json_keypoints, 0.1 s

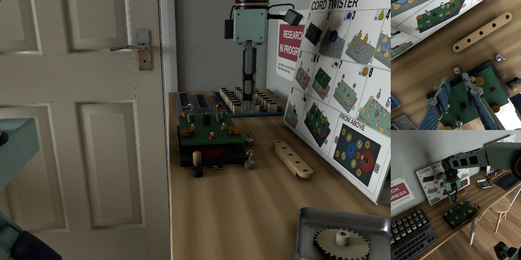R 564 91 95, -1 1 -100, -27 -96 0, 30. Base. Camera 401 -610 261, 7 95 -30, 100 -8 -2
{"arm": {"points": [564.5, 90.2, 215.2, 570.3, 115.0, 95.3, 556.8, 67.0, 95.1]}, "base": [0.0, 0.0, 0.000]}

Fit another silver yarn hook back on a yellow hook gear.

{"arm": {"points": [566.3, 88.0, 196.2, 566.5, 113.5, 76.3, 565.9, 63.6, 76.1]}}
